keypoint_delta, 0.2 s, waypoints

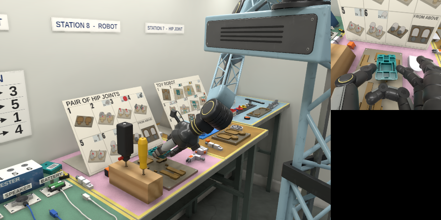R -4 433 975, -64 65 41, 55 1 83, 52, tips 0 -37 176, 30 90 178, 0 38 179, -30 -25 119. Camera 510, 0 27 96, 100 -1 0

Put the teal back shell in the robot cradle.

R483515467514499532508500499t500511497i500500500m500484497r500500500
